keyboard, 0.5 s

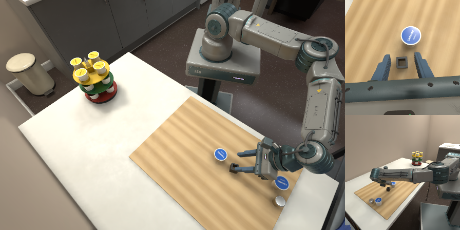R 223 653 219, -60 77 21, 32 0 95, 46. Base. Camera 743, -2 84 54, 100 3 0

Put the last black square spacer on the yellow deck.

> d9 f2 s6
